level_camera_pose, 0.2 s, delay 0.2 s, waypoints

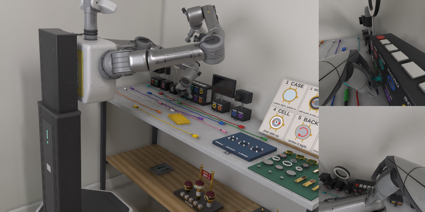R 197 264 1948, -33 81 48, 82 0 57, 14, tips 16 30 122, 18 72 123, 7 47 80, -11 44 71. L 213 625 2063, 39 86 33, 64 0 -77, 1, tips 17 -35 123, 20 -55 124, 7 -49 67, -11 -47 59. Base. Camera 655, 2 32 95, 100 -6 0
R549566737467581548582500557014t500500500i500500500m500500500r500500500 L553656766539586533564500423001t500500500i500500500m500500500r500500500 B500500500

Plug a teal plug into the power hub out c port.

R550566737467581548582500557014m500499500 L555656767539586533564500424000t502465481i508531471r501500500
